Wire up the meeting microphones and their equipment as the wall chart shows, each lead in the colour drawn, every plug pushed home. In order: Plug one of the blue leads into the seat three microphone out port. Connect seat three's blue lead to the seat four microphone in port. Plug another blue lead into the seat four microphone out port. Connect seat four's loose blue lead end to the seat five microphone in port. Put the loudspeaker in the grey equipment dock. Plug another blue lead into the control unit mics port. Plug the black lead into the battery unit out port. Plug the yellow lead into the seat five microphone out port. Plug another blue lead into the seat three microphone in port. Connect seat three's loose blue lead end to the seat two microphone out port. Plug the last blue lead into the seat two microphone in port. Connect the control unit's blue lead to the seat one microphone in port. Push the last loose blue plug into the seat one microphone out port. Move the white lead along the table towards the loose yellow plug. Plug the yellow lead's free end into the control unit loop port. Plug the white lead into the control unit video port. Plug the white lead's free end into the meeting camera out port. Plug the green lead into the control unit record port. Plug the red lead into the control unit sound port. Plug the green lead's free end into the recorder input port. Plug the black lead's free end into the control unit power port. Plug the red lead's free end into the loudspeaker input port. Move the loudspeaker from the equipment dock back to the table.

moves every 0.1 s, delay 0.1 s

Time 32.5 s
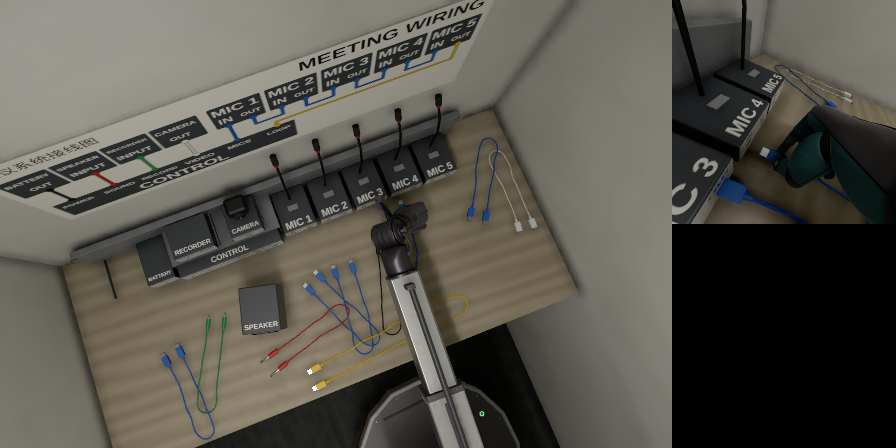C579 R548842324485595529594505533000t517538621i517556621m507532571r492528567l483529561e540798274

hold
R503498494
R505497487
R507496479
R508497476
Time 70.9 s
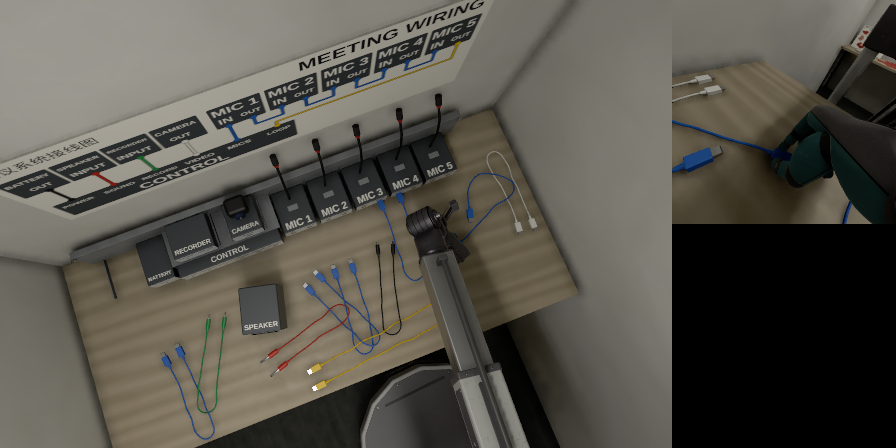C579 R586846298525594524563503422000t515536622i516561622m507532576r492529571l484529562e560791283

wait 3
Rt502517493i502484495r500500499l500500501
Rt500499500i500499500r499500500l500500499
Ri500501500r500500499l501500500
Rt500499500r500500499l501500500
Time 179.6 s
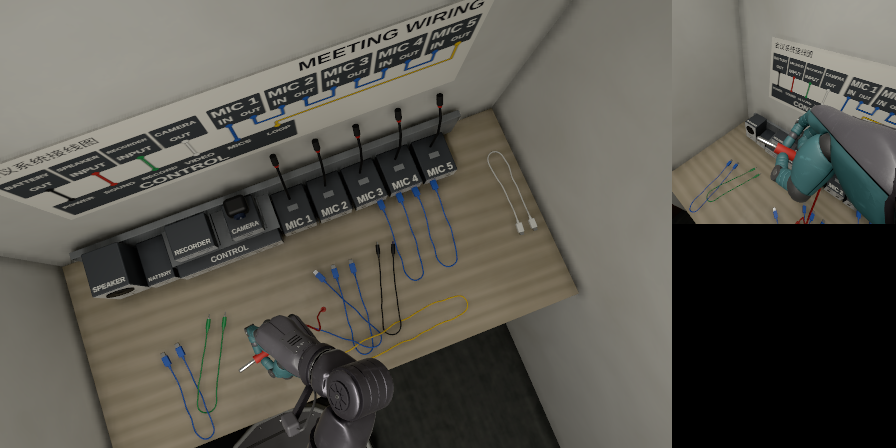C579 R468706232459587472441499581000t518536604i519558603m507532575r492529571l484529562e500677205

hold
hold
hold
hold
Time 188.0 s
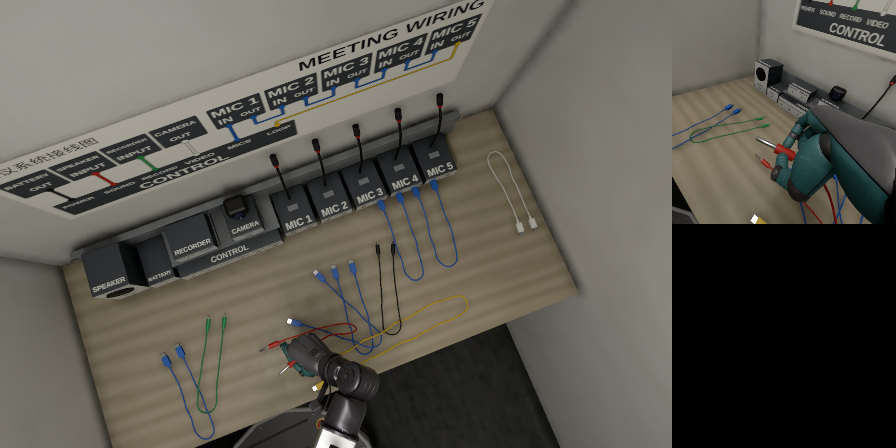C579 R473803220468591472434499575000t518536605i519557603m507532575r492529571l484529562e501758191

R493542494502501497500
R491541494502501497500
R489540494502500498500
R487540495
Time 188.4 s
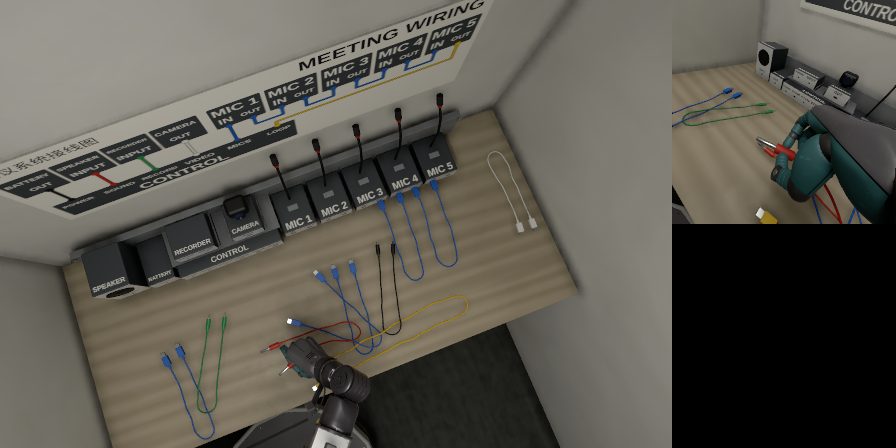C579 R470821217471592475435500576000t518536605i519557603m507532575r492529571l484529562e497771188

R486540495501500499500
R485539494501500498500
R484538494501500498500
R485536495
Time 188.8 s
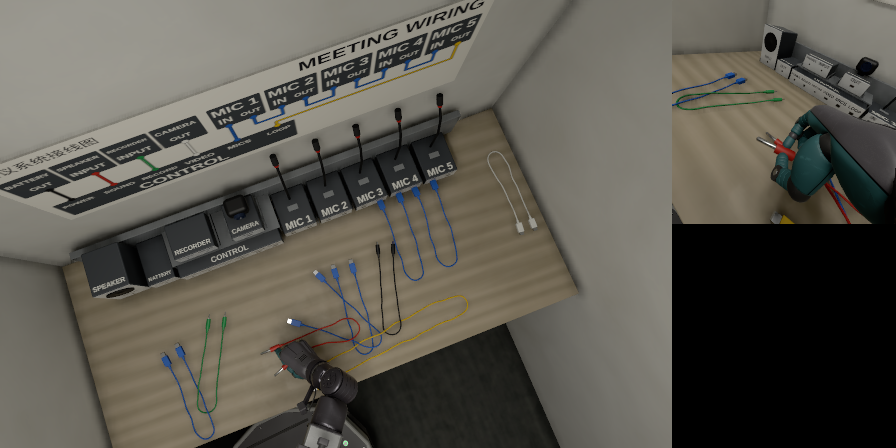C579 R465835215472593476434500575000t518536605i519557603m507532575r492529571l484529562e493781186

R489532497501500499500
R495524499
R498514500
hold
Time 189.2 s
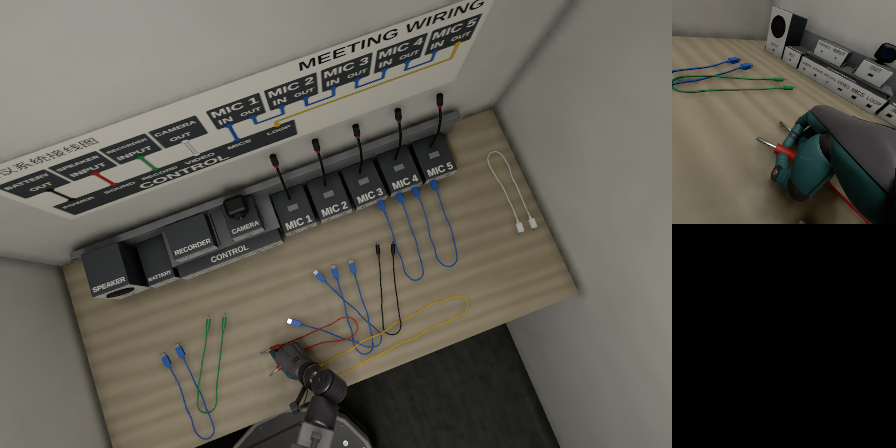C579 R460849213473594477434500575000t518536605i519557603m507532575r492529571l484529562e489792184

hold
hold
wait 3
R500501500
R500502500
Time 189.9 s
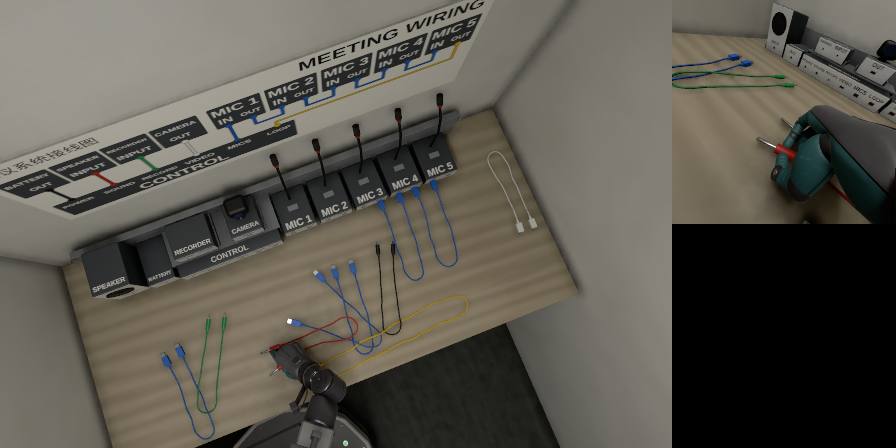C579 R460850213474594477434500575000t518536605i519557603m507532575r492529571l484529562e489793184

R500503500
R500503500
R500503501
hold
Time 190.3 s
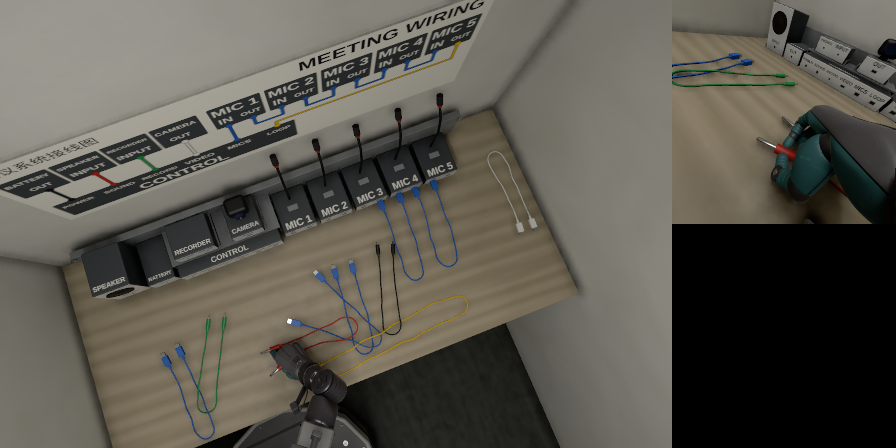C579 R460851213474594477434500575000t518536605i519557603m507532575r492529571l484529562e489793184

hold
hold
Rt501511493i502491494r500500499l500500501
Rt501500500i500500499r500500501l500500501
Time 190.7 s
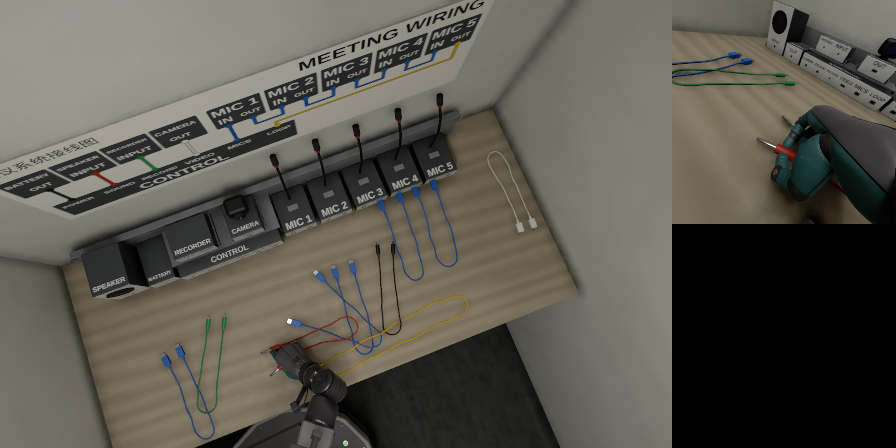C579 R461851213474594477434500575000t518536605i519557603m507532575r492529571l484529562e489794184

Rt500499500i499500500r500500499l501500500
Ri498500500r500500499l501500500
Rt500499500i499500500r500500499
Rt500498500
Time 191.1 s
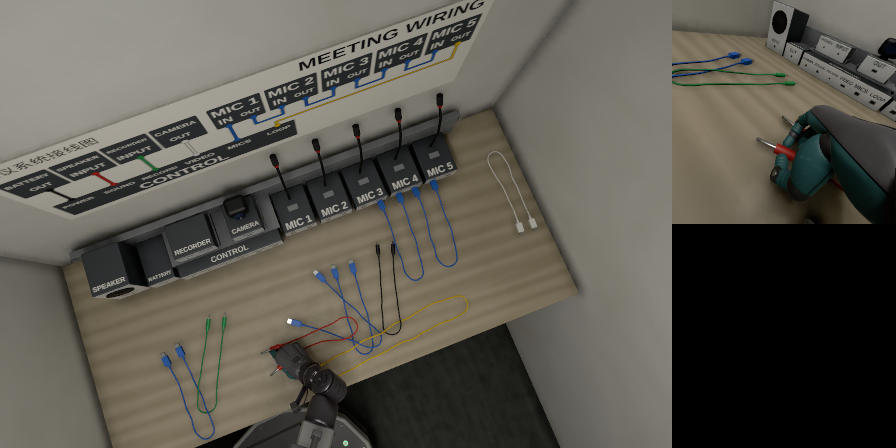C579 R461851213474594477434500575000t518535605i519559604m507532575r492529571l484529562e489794184

Rt499495500i499504500m500500501l500500501
Rt499491499i498509501m500502504r500501503l500500503
Rm500502506r499502504l499502506
Rt500498499i499505501m500502506r499502505l499502505
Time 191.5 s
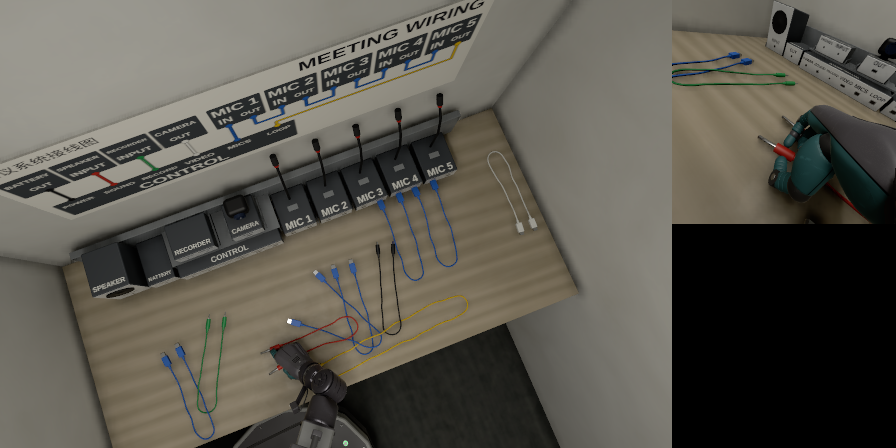C579 R461851213474594477434500575006t517528605i518565604m507533577r492529573l483529563e489794184

Ri500501500m500503505l500501504
Ri500499500m500501503r500501502l500501503
Rm500501503
Rm500501503r500500501
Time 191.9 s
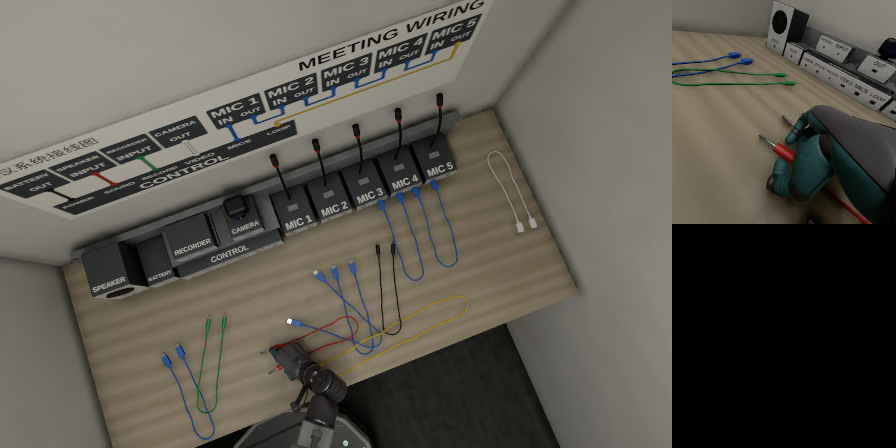C579 R461851213474594477434500575009t517528604i518567605m507536585r491532578l482531569e489794184

Rl500501502
R500500501m500501502
R501496502
R503490503l500501501
R504485504
R505482505
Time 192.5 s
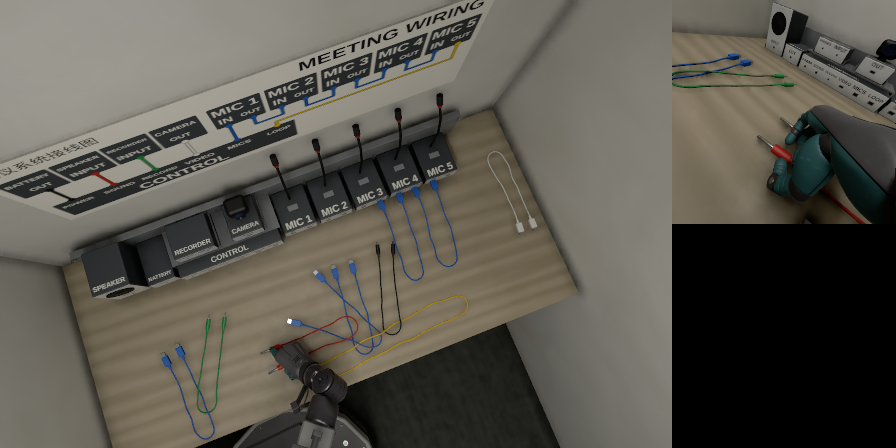C579 R461848213474594477434500575009t517528604i518567605m507536586r491531579l482532570e490791185

R504485504
hold
hold
hold
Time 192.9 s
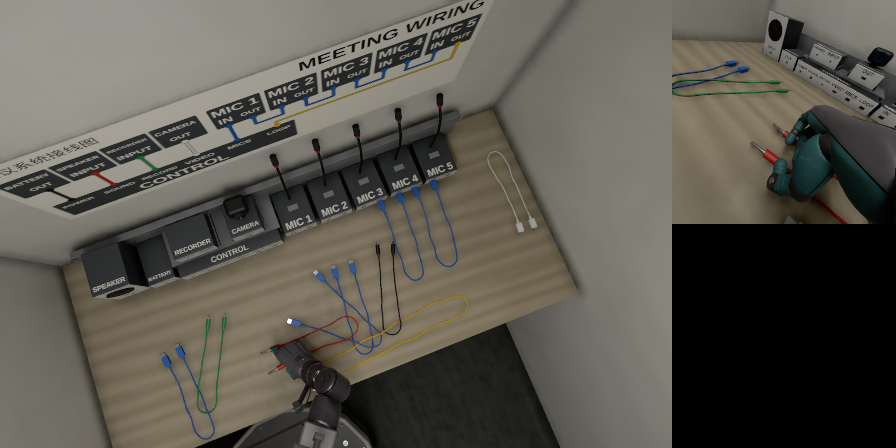C579 R463844214474594477434500575009t517528604i518567605m507536586r491531579l482532570e491788185

R500488501
R500476501
R500472500
R499477501
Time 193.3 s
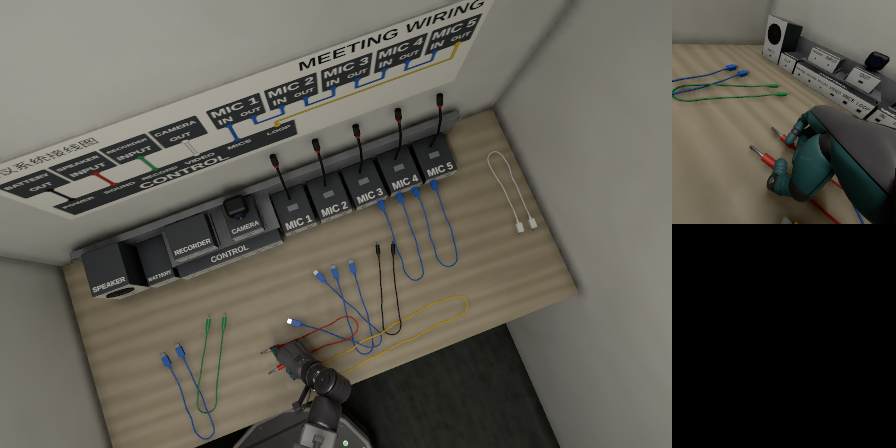C579 R463837215474594478434500575009t517528604i518567605m507536586r491531579l482532570e490781185

R499486501500500500500
hold
hold
hold
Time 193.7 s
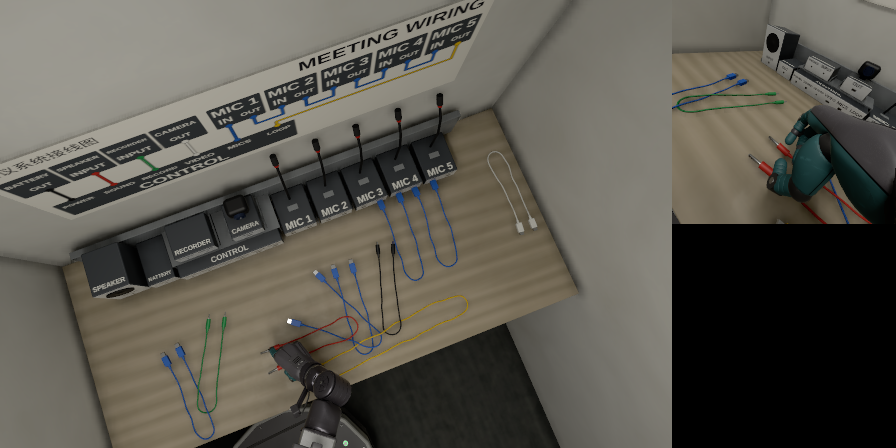C579 R463832214474594478434500575009t517528604i518567605m507536586r491531579l482532570e490778185

Ri499501502
Rt501494507i498509509
Rt502482515i497522515
Rt500470517i498529512
Rt499470511i500525505
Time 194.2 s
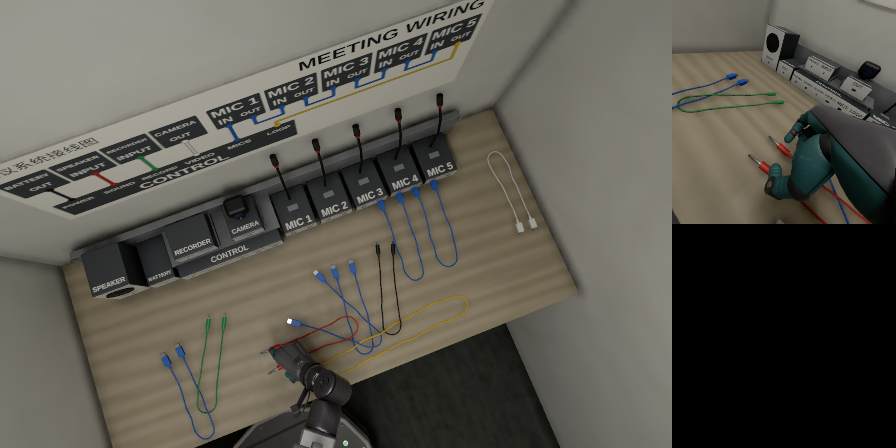C579 R463832214474594478434500575035t519512618i515587620m507536586r491531579l482532570e490778185

hold
Rt499489500i501507498
hold
Rt498497499
